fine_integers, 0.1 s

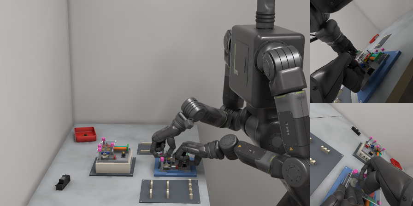R 335 -79 48, 7 0 -100, 98 -16 7, 0, tips 19 42 106, 20 49 107, 7 44 66, -10 42 59, -22 41 53. L 266 -61 29, 52 -25 -82, -64 53 -56, 0, tips 21 -44 80, 18 -47 124, 6 -44 74, -10 -40 66, -22 -39 59. Base. Camera 615 1689 762, -14 -95 -27, -99 14 0
33524,-7934,4754,23579,20055,909,0,1852,4154,10648,1959,4935,10739,665,4412,6584,-986,4177,5876,-2163,4064,5300,26564,-6138,2923,-11926,24067,-6680,0,2104,-4402,8040,1760,-4744,12445,577,-4378,7410,-1003,-4004,6575,-2216,-3852,5944,0,0,0

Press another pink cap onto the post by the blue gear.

33526,-8183,4982,23676,19971,799,0,1952,5305,9898,2159,4034,10038,663,4420,6604,-994,4222,5836,-2096,4080,5340,26579,-6143,2904,-11924,24067,-6670,0,2120,-4430,7969,1676,-4762,12418,575,-4380,7403,-1006,-4011,6576,-2212,-3854,5936,0,-4,-1
